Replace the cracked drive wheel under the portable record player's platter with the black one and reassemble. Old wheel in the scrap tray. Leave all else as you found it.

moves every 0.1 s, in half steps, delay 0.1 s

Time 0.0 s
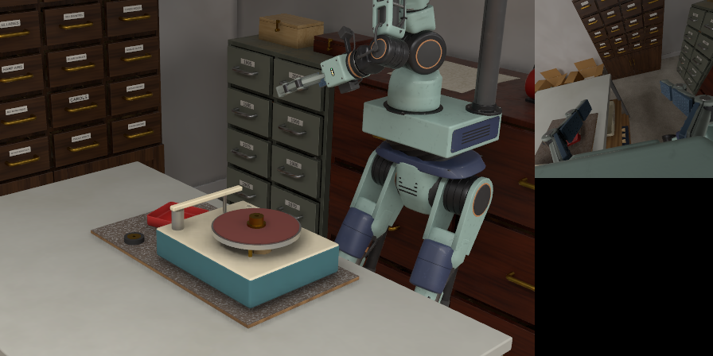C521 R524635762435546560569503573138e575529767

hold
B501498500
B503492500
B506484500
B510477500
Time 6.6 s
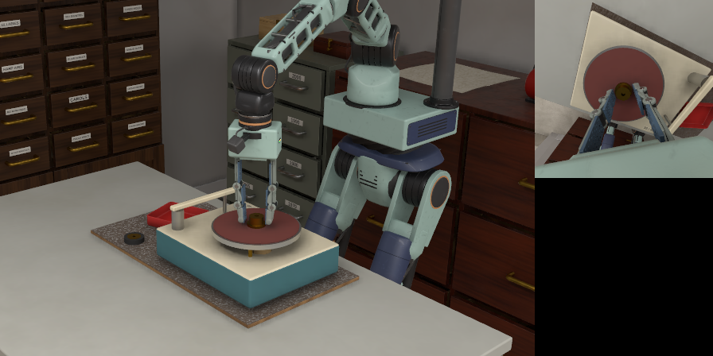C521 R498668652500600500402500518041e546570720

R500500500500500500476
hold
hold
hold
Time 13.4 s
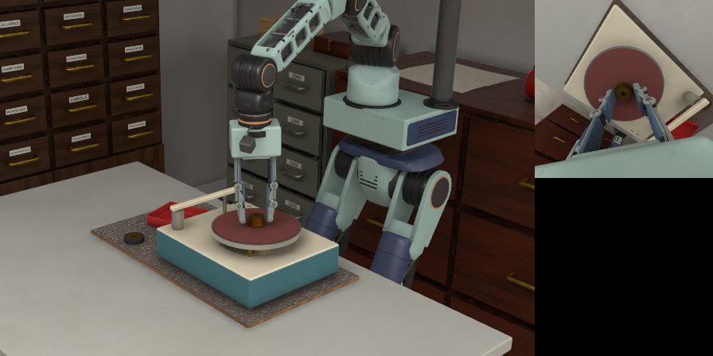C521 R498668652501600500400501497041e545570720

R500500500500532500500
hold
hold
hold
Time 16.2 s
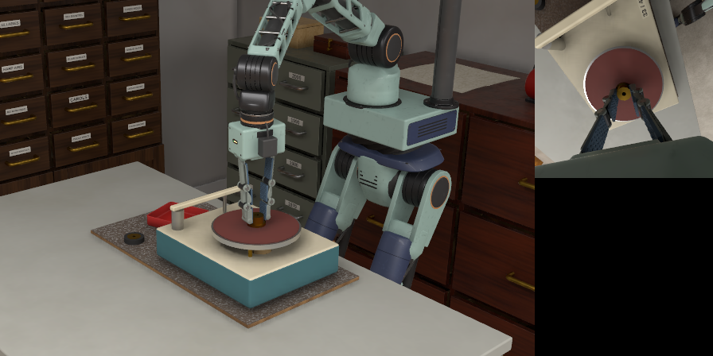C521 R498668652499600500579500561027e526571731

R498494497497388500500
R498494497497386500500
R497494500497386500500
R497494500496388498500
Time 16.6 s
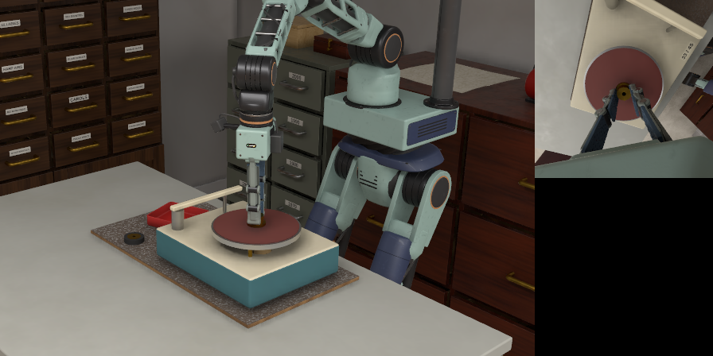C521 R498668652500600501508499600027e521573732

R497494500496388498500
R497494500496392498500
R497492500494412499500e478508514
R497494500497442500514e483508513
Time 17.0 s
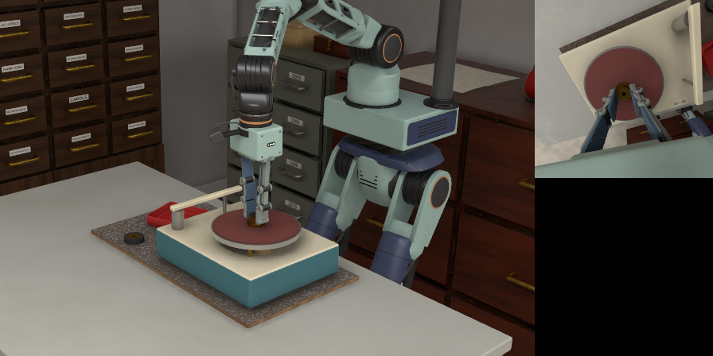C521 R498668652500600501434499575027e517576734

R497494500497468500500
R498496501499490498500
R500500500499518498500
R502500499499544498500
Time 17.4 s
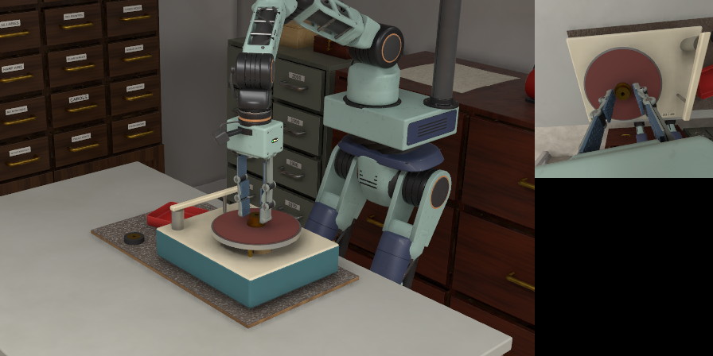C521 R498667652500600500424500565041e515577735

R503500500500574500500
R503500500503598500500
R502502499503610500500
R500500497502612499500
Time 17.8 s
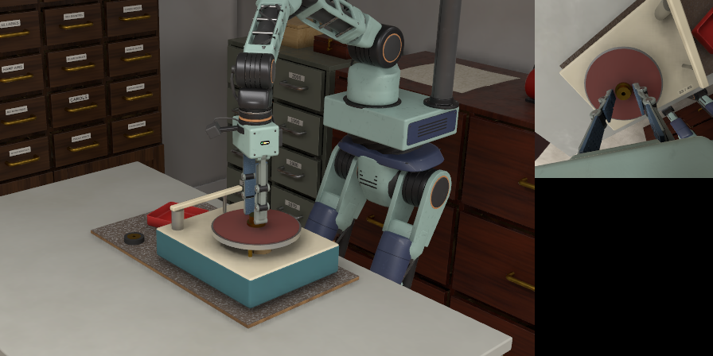C521 R498667652500600500471500596041e518575734

R500500500500610500500
R501500502501610502500
R501500502503610500500
R500500500502612499500
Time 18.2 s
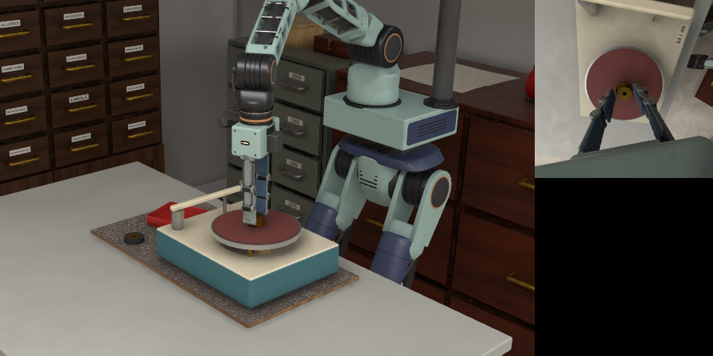C521 R498667652499600500551501586041e522572733

R499502498502612499500
R500500500503610500500
R502500499503610500500
R500500500503612500500
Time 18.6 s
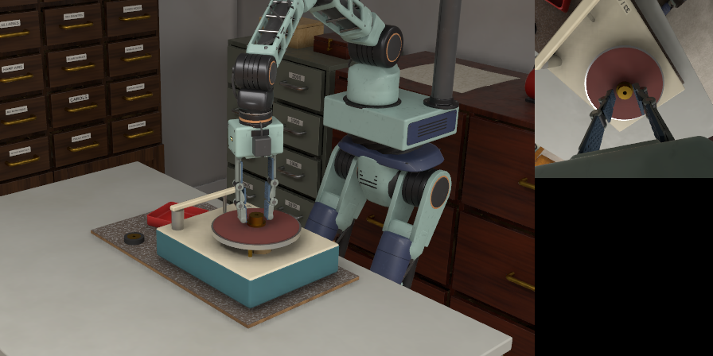C521 R498667652500600500600500510041e528570729

R500502500503612500500
R501500502501610502500
R501500502501612502500
R500500500502612499500e514500492
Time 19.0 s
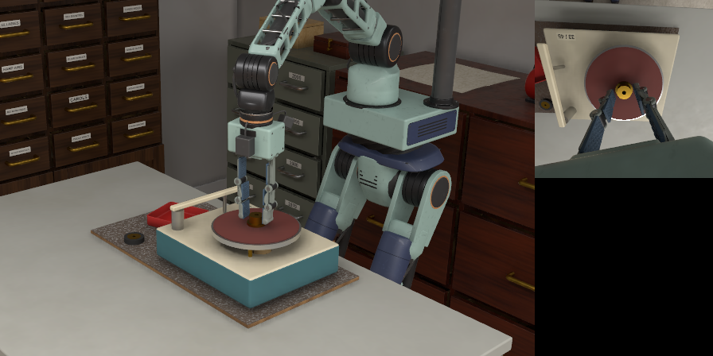C521 R498667652499600500580501440041e532569727

R499502498502610499500
R500502500503610500500
R500500500501612502500
R500500500501612502500
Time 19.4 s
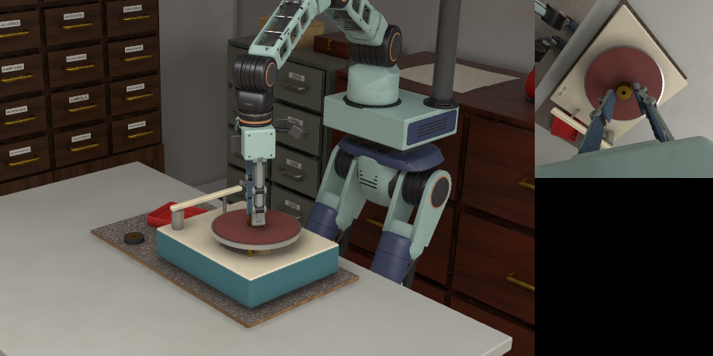C521 R498668652500600500500500400041e537569725

R500500500503612500500
R502500499503610500500
R500500500501612502500
R498500501501610502500
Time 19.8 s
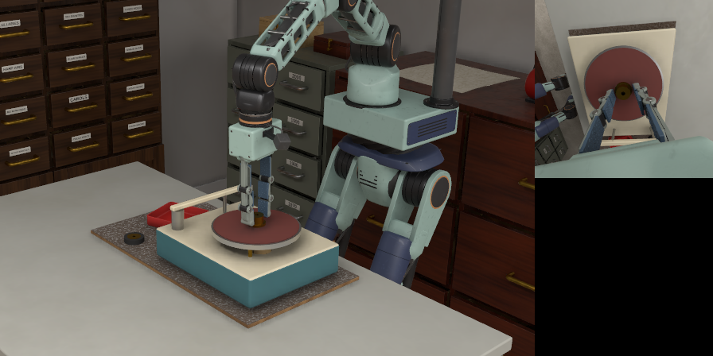C521 R498667652500600500425500434041e542569722

R500500500502610499500
R502502499502606499500
R500502500501586502500
R501500502501560502475
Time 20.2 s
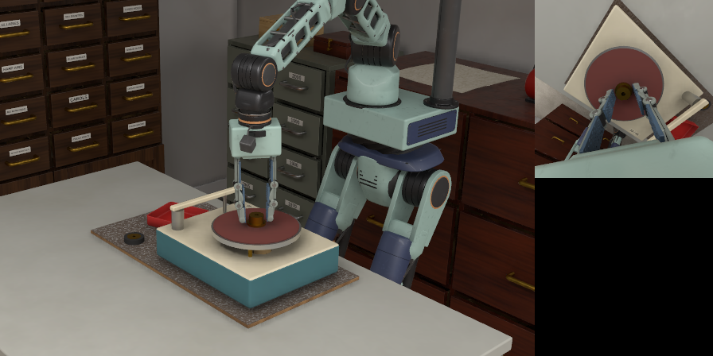C521 R498667652500600500400500503041e546570720

R501500502500530500500
R498500501500510500500
hold
hold
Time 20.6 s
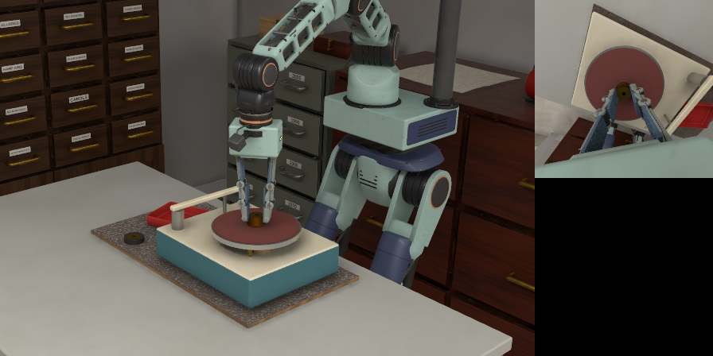C521 R498667652500600500402500517029e547570720

R498500501500478500500
R498500501500454500500
R498500501500424500500
R498500501498402501500
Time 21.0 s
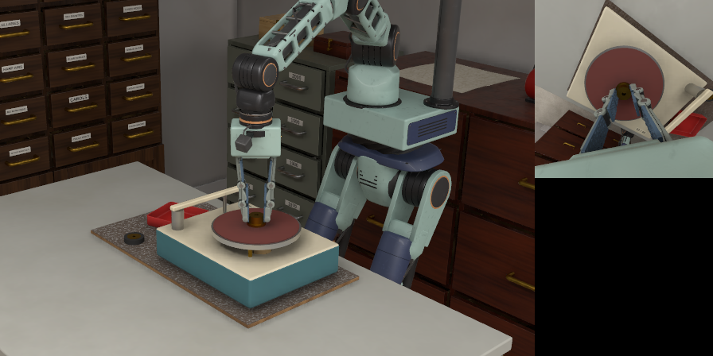C521 R498667652500600500401500484028e545570721

R498500501497392500500
R497500500499390498500
R497500500499388498500
R497498500497388500500
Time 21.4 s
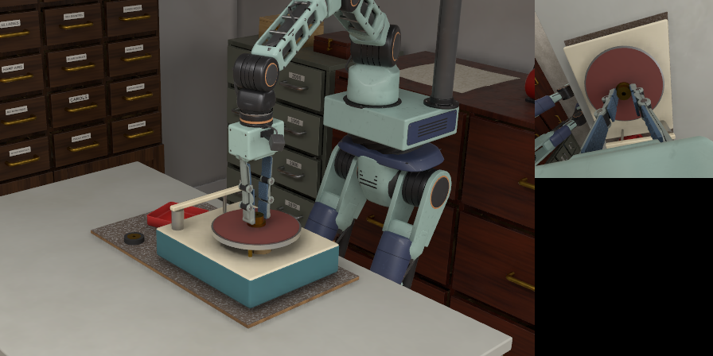C521 R498667652500600501443501418028e541569723

R497498500497386500500
R497498500497388500500
R497498500497386500500
R497498500497388500500e471502515
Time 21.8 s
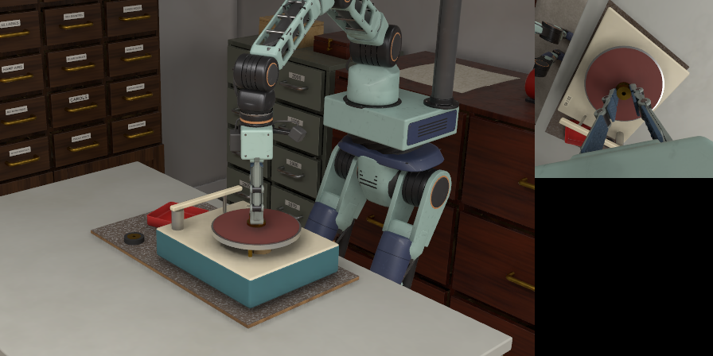C521 R498668652500600501514501401028e537569725

R497498500497388500500
R497496500497388500500
R497496500497390500500
R497496500497388500500
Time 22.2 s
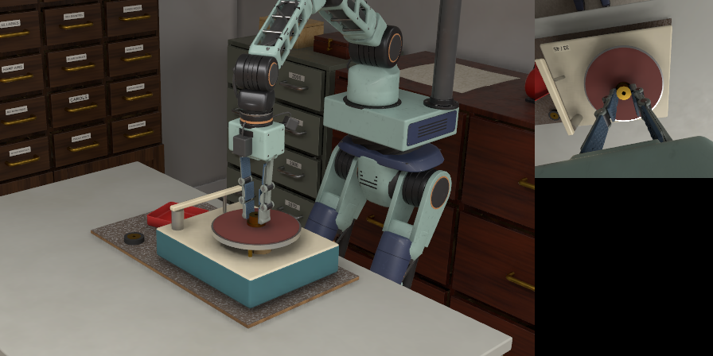C521 R498668652500600501588501452028e531570728

R497496500497388500500
R498496501497388500500
R497496502497388500500
R496496501497390500500
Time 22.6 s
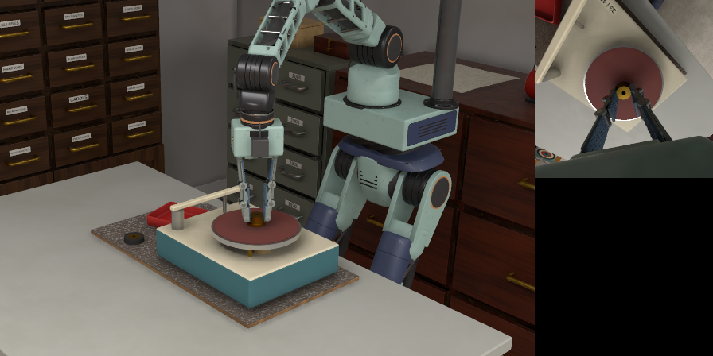C521 R498668652499600500597501524027e528570730

R496496501497390500500
R496494501497388500500
R496494501497386500500
R494494499497390500500
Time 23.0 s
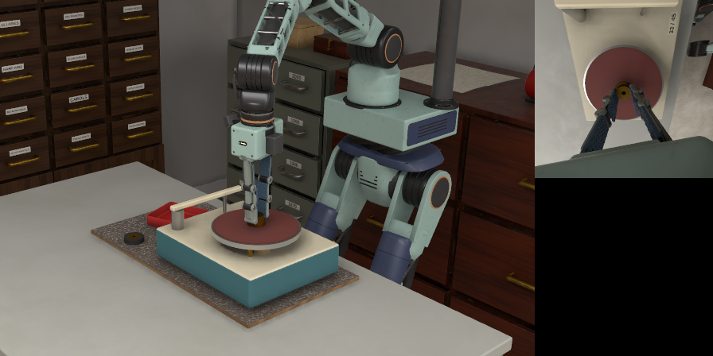C521 R499668652500600500547500588027e523571732

R494494499497390500500
R494494499497390500500
R494494499497390500500
R494494499496394501500
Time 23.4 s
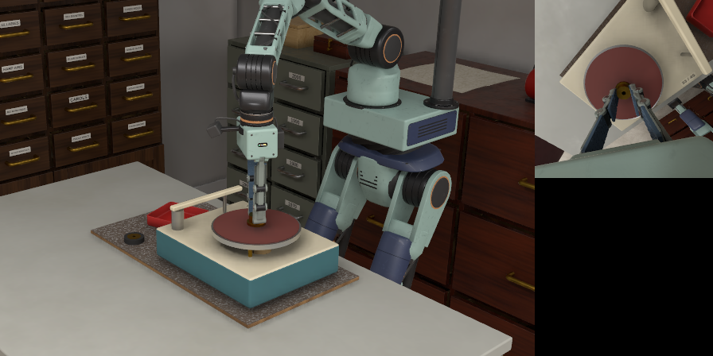C521 R499668652500600501467499594027e519574733

R494494499496414501500
R493494498496440498514e482510509
R493494498497468500500
R497496500497494500500
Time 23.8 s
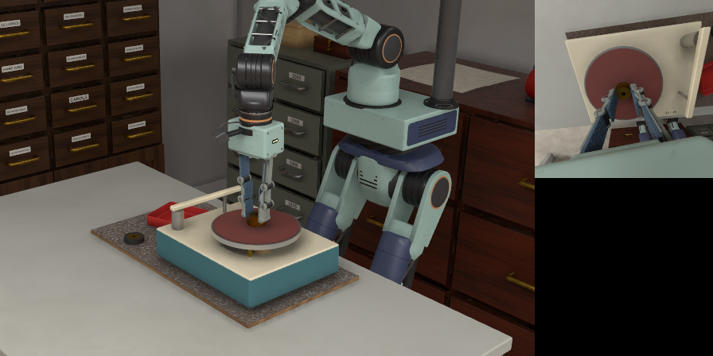C521 R497667652500600500420500560040e515577735

R504500499499528498500
R503500500500560500500
R502502499502586499500
R502500499502602499500
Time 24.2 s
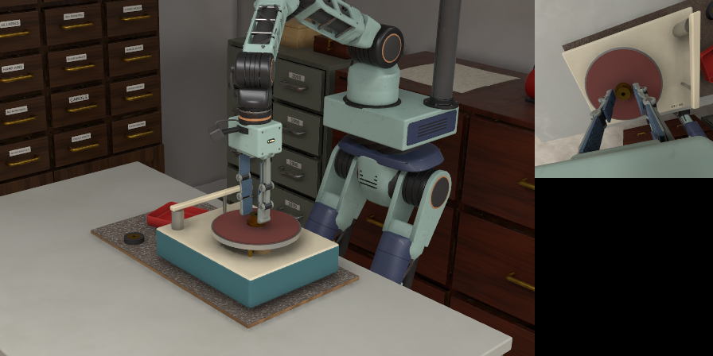C521 R498667652500600500441500581041e516575735

R500500500503612500500
R501500502503612500500
R503500500503612500500
R500500500501610502500
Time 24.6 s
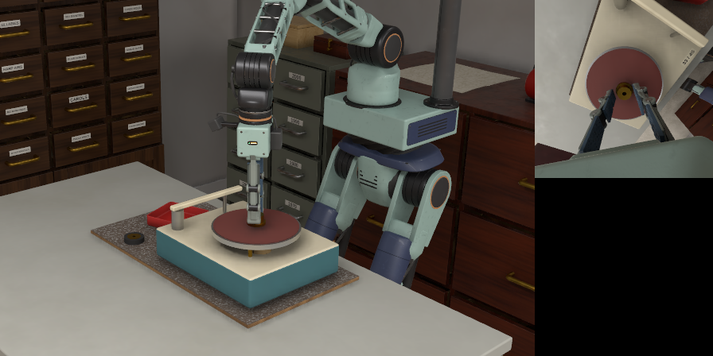C521 R498667652500600500530500595041e522572733

R500500497501610502500
R500502500502612499500e515496493
R500500500502610499500
R498500501503612500500
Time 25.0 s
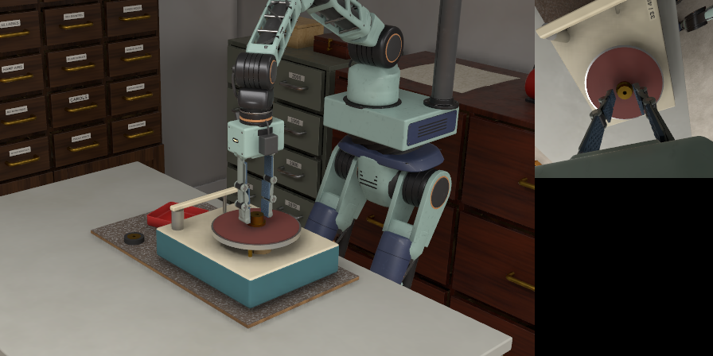C521 R498667652500600500591500542041e526571731

R502500499503612500500
R502502499501612502500
R500500500501612502500
R501500502502608499500
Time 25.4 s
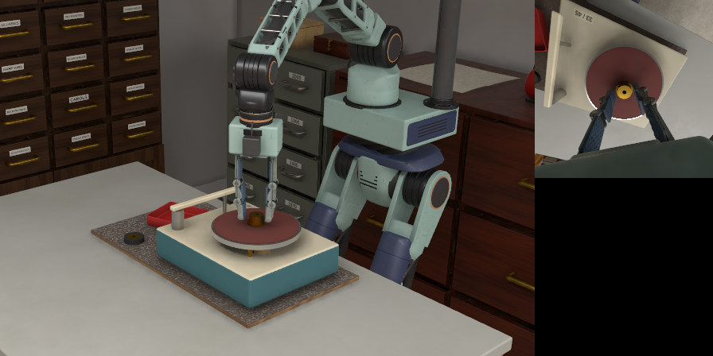C521 R498667652499600500592501461041e531569728

R500500500502594499500
R498500501503574500475
R500500500501542502500
R500500500500510500500
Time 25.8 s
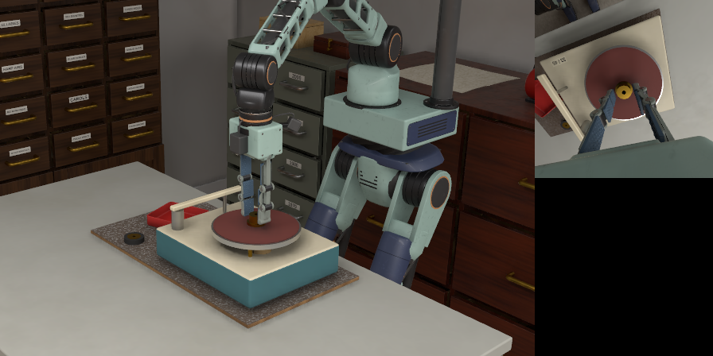C521 R498667652500600501559501419037e533569727

R500500500500470500500
R500498500498434501500
R498498501497410500500
R498496501499396498500
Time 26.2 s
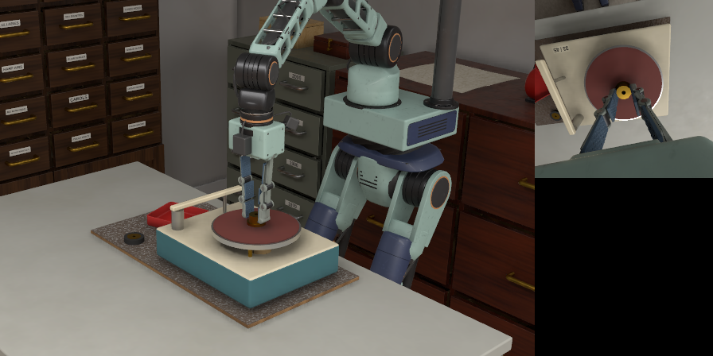C521 R498667652499600500586501449029e532569728

R498496501499390498500
R498496501497388500500
R497494502497390500500e469504516
R497494502499390498500
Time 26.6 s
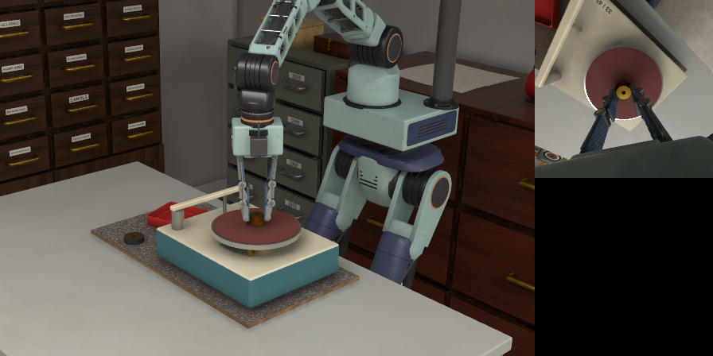C521 R498667652499600500598501519029e529570729

R496494501499390498500
R496492501497388500500
R496492501497388500500
R494492499497390500500
